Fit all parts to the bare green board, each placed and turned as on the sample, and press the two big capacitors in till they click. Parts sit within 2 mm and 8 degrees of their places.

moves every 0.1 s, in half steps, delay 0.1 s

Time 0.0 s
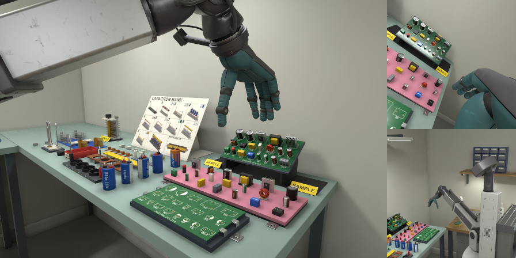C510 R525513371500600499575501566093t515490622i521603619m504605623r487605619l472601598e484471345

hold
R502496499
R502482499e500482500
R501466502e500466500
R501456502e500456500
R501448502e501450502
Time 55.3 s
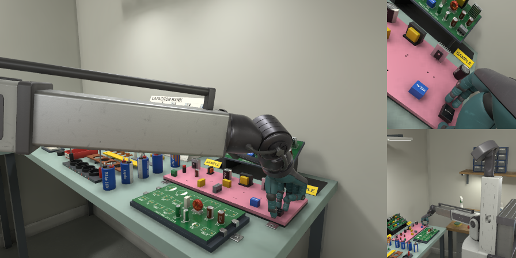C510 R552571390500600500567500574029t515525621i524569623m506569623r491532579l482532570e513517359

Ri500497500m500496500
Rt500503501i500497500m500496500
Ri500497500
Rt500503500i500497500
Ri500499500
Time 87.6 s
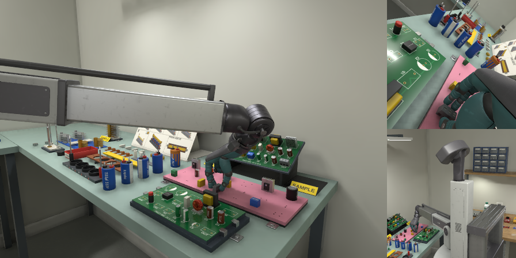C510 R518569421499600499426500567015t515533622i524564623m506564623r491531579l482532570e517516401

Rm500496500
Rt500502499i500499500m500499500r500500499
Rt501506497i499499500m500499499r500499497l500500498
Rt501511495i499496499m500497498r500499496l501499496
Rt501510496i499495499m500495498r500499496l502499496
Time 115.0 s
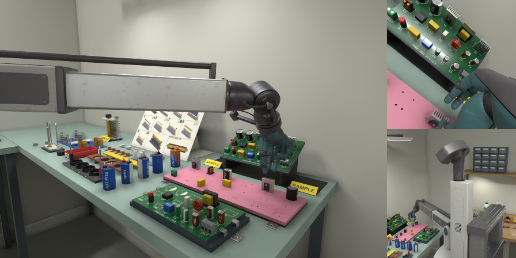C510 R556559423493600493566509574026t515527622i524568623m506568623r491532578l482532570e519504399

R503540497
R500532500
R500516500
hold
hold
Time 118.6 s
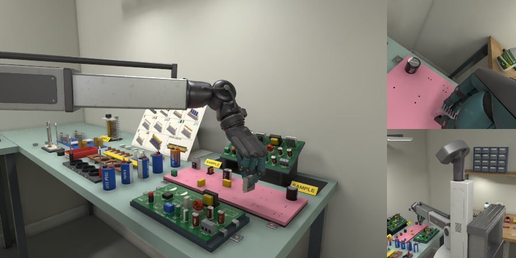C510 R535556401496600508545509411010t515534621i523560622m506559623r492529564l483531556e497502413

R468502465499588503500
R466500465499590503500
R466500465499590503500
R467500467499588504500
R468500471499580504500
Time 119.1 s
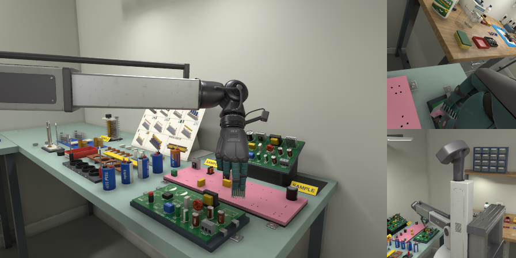C510 R526557391504600508464509407010t515534621i523560622m506559623r492529564l483531556e506502409

R473500473501568502500
R483500483501546502500
R493500492501520504500t500510497m500495498r500500499
hold
hold
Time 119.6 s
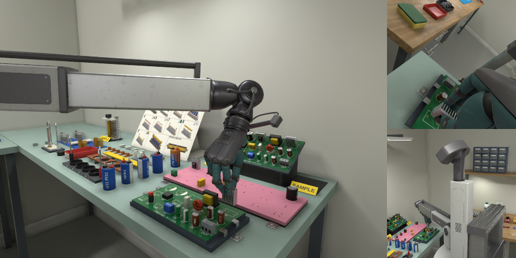C510 R522556387506600507433509426010t515534621i523560622m506559623r492529564l483531556e510502402

R501516502498496501500
R501532502496492499500
R501530502496494499500
R499520503
hold
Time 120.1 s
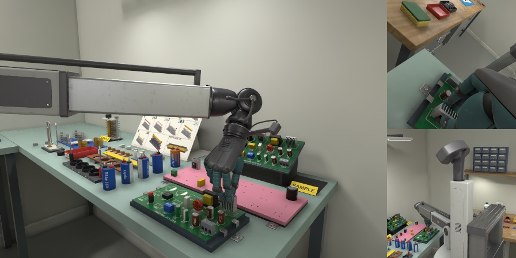C510 R522562387505600504436507423010t514535621i523560622m507559623r492529564l483531556e510508404

hold
hold
R502502499t500505498i500498499m500497499
R502506499t501500500i500501500m500499500r500500501
Rt500499500m500501500r500500501
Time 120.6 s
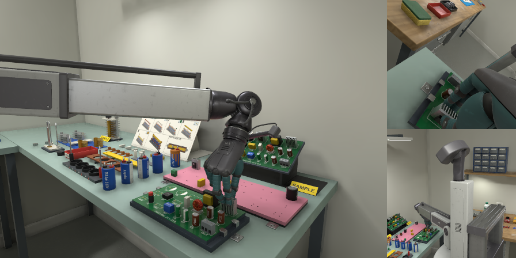C510 R522563387505600504436507423012t514533622i523561622m507560623r492529564l483531556e510509404

Ri500501500r500500499
R501500502t500499500i500501500m500501500r500500499
Rt500499500i500501500m500502500
Rt500495500i500504500m500505500r500500501
Rt500496500i500505500m500505500r500500505l500499505
Rr499501509l500501508
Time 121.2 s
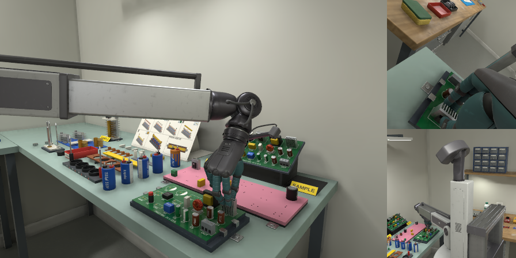C510 R522563387505600504436507423019t514530622i523564623m507564623r492529565l483530557e510509404

R501496502500498500500t501499500r499501508l500501506
R508476505500488500500t501496500i501504500m500504499r499501506l500502508
R520458510500476500500t500493501i501507501m500507500
R538470518498454501500t500492500i500508500m500508500r500501503l500501505
R554490527496434501500i500505500r500501502
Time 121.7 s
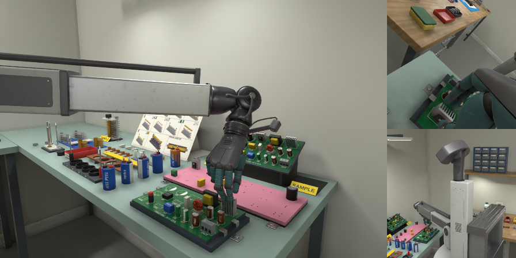C510 R525558389504600505448507415032t515524622i524571623m507571623r491530576l482532568e510504408

R563498533496424501500l500501502
R563500533498422501500t500499500l500501502
R563502533497422499500
R563500533497420499500l500500501
R563500533497420499500
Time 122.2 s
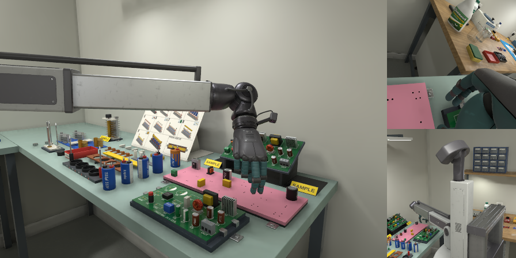C510 R542557397499600504517504402040t515520622i524575623m507575623r491531578l482532570e510504415

R560500531499422496500
R560502531499422496500
R562502531499422496500
R562500531499422496500
R560500531499424496500
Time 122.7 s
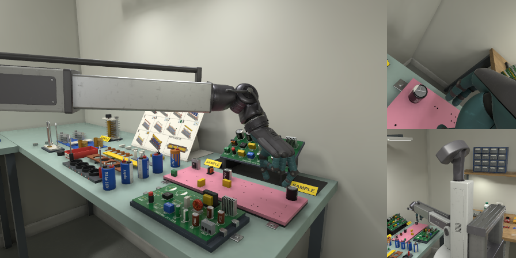C510 R560557406497600500584502446040t515520622i524575623m507575623r491531578l482532570e512505412

R549506525501436496500
R536510517501454496500
R520508510501476497500
hold
hold
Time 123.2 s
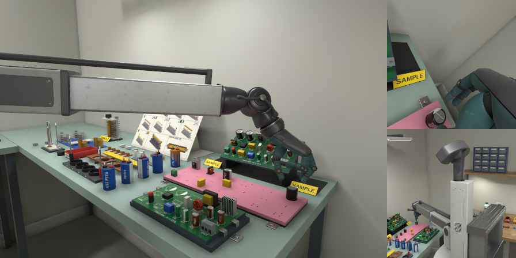C510 R569559410499600499598501479040t515520622i524575623m507575623r491531578l482532570e517506408

hold
hold
R498520501500498500500
R498540501
R500540500
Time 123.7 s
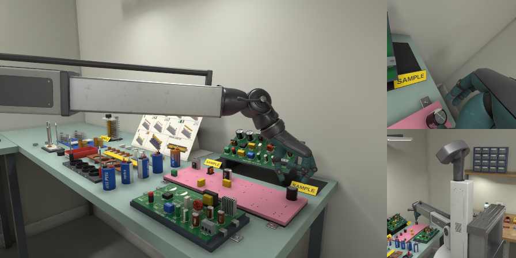C510 R568563410499600499598501480040t515520622i524575623m507575623r491531578l482532570e517510407

R502530499
R500518500
hold
hold
Rt500502500i500499500m500498500
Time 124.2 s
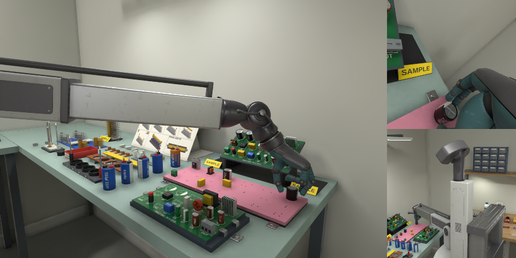C510 R568568410499600499598501480040t515520622i524575623m507575623r491531578l482532570e517514407

Rt500505500i500495500m500495500
hold
Rt500504500i500495500m500495500
Rt500504500i500496500m500496500
hold
Rr500500499
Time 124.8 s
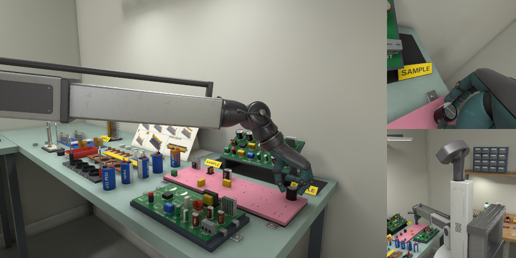C510 R568567410499600499598501480026t515526622i524568623m507568623r491531578l482532570e517514407

Rt501507498i499497499m499496498r500499496l501500498
Rt501511497i499494499m499494498l501499496
Rr500499496l502499496
Rt501510497m500494498r500499496l502499496
R500502500t501511497i499494499r500499496l501500496
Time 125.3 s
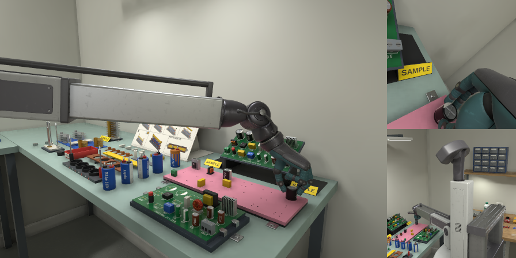C510 R568568410499600499598501480024t515528621i523567623m506567622r492530574l483531565e517514407

Rr500499496l501499496
R500502500t500511497r500499496l501499496
Rr500499496l501500496
R501502502
Rr500499496
R501500502i500494499r500500496l500500498
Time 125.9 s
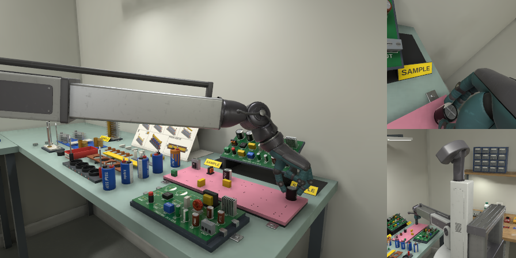C510 R568568410499600499598500480023t515528621i523566623m506567622r492528568l484531558e517514407

R500486500
R496470501500502500500
R475460502500514500500r500500497
R451460505500530500500
R428472507500542500500
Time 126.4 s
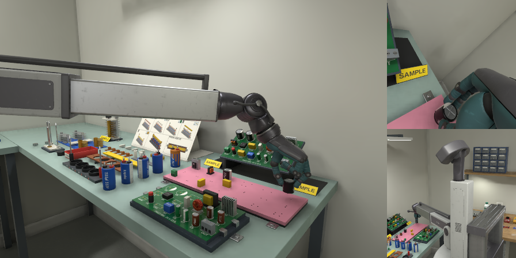C510 R563560410500600500595500468023t515528622i524566623m506567622r492528565l483531556e512507410

R413490506500552500500
R405500507500556500500
R403502507498558501500
R405502509499558503500
R405500509499556503500
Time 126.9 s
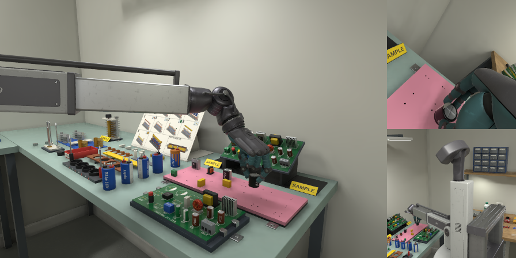C510 R537559412500600500566500425023t515528622i524566623m506567622r492528565l483531556e493506422

R405500507499556503500
R405502507499558503500
R405502507499558503500
R405500507501558502500
R405500507501558502500
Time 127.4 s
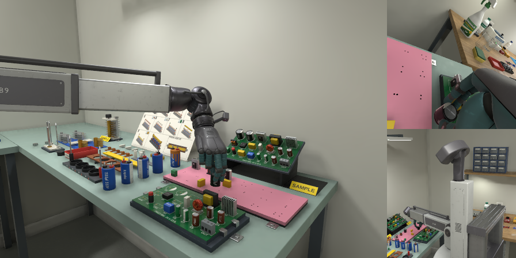C510 R511559414501600500518500402023t514528622i524566623m506567622r492528565l483531556e479506430

R407500508499556504500
R422500507499548504500
R440500505499536503500
R467502503501520502500
R490502502501508502500
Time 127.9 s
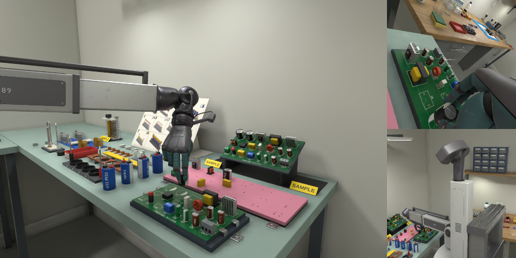C510 R492558415501600499480500402023t514528622i524566623m506567622r492528565l483531556e472506432

hold
hold
hold
R501516502
R503532501499500498500
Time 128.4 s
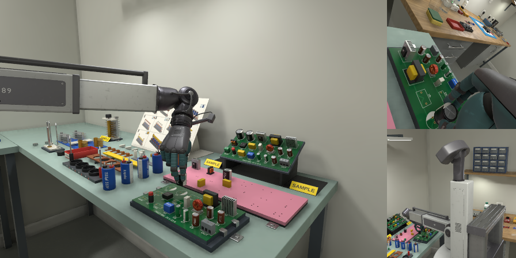C510 R492560415500600500479500402023t514528622i524566623m506567622r492528565l483531556e472507433

R503530501
R500518500
R500508500
hold
hold
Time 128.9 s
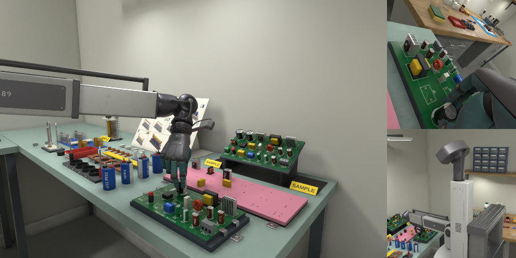C510 R492564415501600499479499402023t514528621i524566623m506566622r492528565l483531556e472511433

R502508499t502514495i498492498m500493498r500501498l500500502
R502512499t503525490i498487496m500488496r500501499
R502514499t505531486i497483495m499484494
R503516501
R503518501i497483495r499500498l501500500
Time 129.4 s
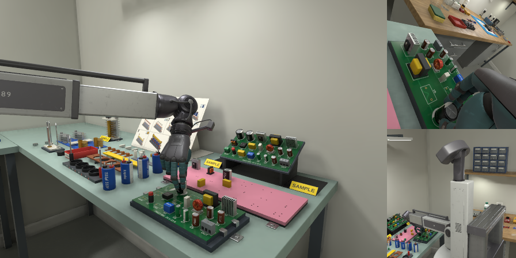C510 R492565415501600499479499402021t515530621i523566623m506566622r492529565l483531557e472512433

R501522502
R501524502t504530487i498483495m500483493
R503524501500500500500
R503524501
hold
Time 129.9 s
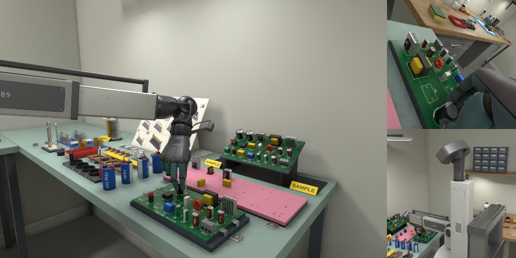C510 R492566415502600499480499402021t514529621i523566623m506566622r492529564l483531556e472513433

hold
R500516500
R500510500
R500504500
R500500500
R500498500
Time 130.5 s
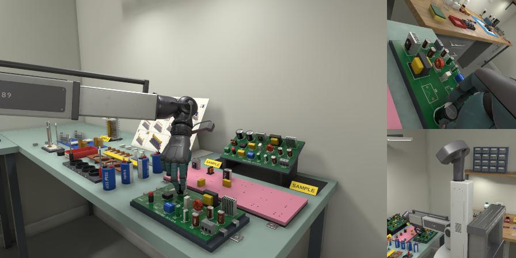C510 R492566415501600499480499402022t514529621i523565623m506566622r492529564l483531556e472512433

R500498500
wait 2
R500502500
R500506500t503524490i499488497m500487495r500500499l500500501
R500506500t501509498i500496499m500496499l500500501
Rt500499500i500501500m500501500r499500500l501500500
Rr499500500l501500500
Ri499501500m500501500r500500499
Rt500500499i499501500m500501500r500500499
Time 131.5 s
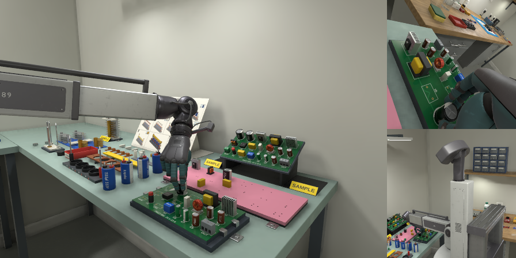C510 R492566415501600499480499402026t514527621i523567623m506568622r492529565l483530556e472513433

Rt500498500i500503500m500503500
Rt500493500i500507500m500506500r500500503l500500503
Rr500499505l500501508
Rt501497501i500503500r500502509l500500507
Rl500501509
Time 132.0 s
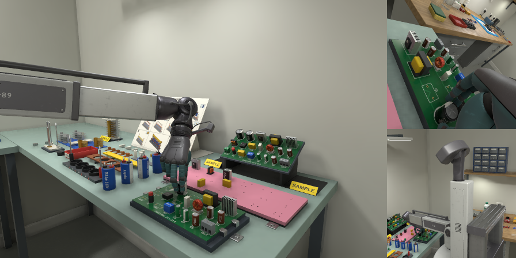C510 R492566415501600499479499402038t514521621i523574623m506573623r492528569l482531561e472513433

Ri501499500r500501504l500501506
Rr499501503l500502505
Rm501500500r499501503l500501502
Rl500501502
R501496502500498500500t500502500m500499500l500501502
R503470503500496500500t500504500i500496500m500496500
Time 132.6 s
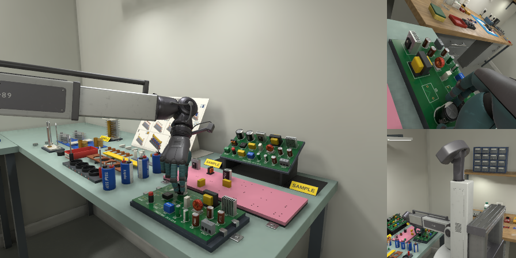C510 R492566415501600499480499402037t515521622i524573623m507574623r491531578l482532569e471512433

R509448512500492500500t500508498i499497500r500500499l501500501
R523460541503472501500t500501500i500501500m500500501r501500500
R538484569504452501500t500501500i500499500m500499500
R546496586504442501500t501509498i500494499m500494498r500499498l500500499
R546500587504440501500t500500501i500500501m500498500r499500500l500500501
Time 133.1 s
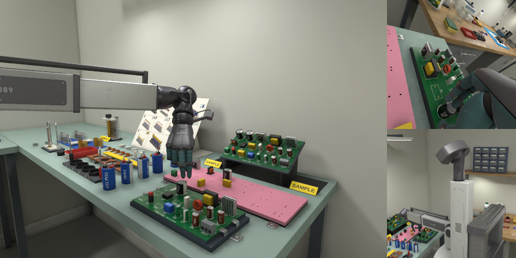C510 R498558426500600502506502400030t515526622i524571623m506571623r492531578l482532570e471505442

R548500585504440501500t500501500i500501500m500499500
R548500585505440502500t499495501i500501500m500502501
R548502587505440502500
R545504584505442502500r500500499
R536514566505454502500
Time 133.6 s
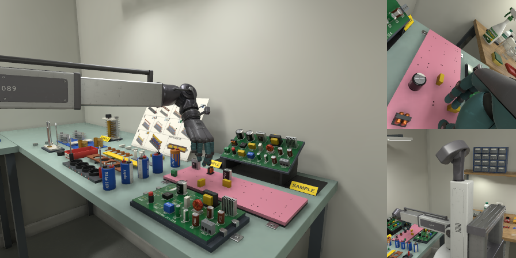C510 R511558450495600504559506419028t515526622i524569623m506569623r491532579l482532570e474504455

R527522546504468501500
R515516524502482499500
R505506507502494499500
hold
hold
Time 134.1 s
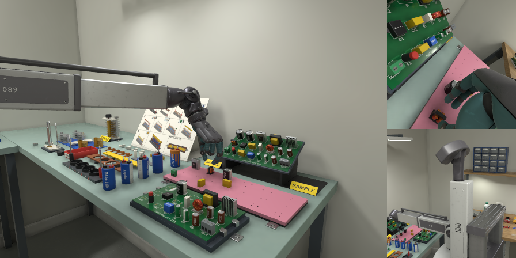C510 R515561458493600505574508434028t515526622i524569623m506569623r491532578l482532570e475507458

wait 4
R501500497
hold
hold
hold
R503520501
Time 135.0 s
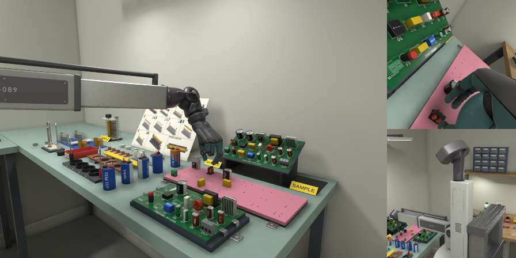C510 R515561458494600505574508433028t515526622i524569623m506569623r491532578l482532570e475507457

R503540501
R502540499
R502530499
R502516499
hold
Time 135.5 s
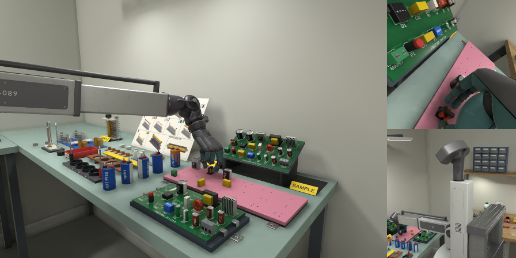C510 R516569458493600505574508433028t515526622i524569623m506569623r491532578l482532570e475514457

hold
R500500500t500502500i500499500m500498500
Rt500505500i500496500m500495500
Rm500495500
Rt500504500i500496500m500495500
Rt500504500i500496500m500496500
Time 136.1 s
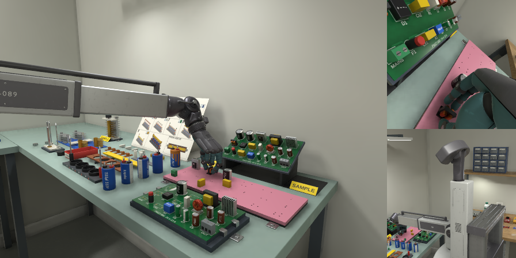C510 R516570458494600505574508433020t515530622i524566623m506564623r491532578l482532570e475514457

Rt500501500m500499500
Rt500504499m500498499r500499498l501500499
Rt501508497i499497499m500495498r500499496l501500497
Rt501511496i499495499m500494498l502499496
R500502500r500499496l502499496
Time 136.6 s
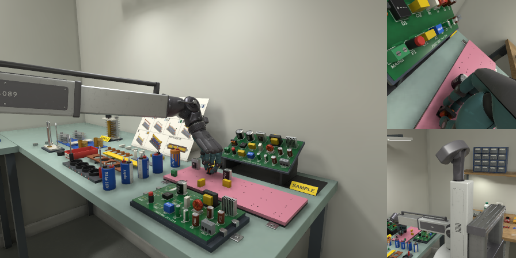C510 R516570458494600505574508433014t515533621i523563623m507562623r491531576l482532568e475514457

R500504500i499494499m499494498r500499496l502500496
Rr500499496l501499496
Rr500499496l501499496
Rr500499496l501499496
Rt501510497i500496499r500499496
